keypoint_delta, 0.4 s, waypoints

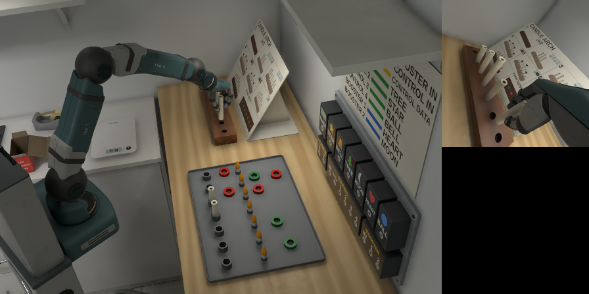R -75 1007 1435, 0 100 -1, 72 1 69, 13, tips 15 32 124, 24 60 125, 6 60 125. Base. Camera 1131, -5 64 77, 100 7 0

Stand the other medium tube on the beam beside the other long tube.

R499511517504500504497500499t501501500i500498500m500500500 B500500500
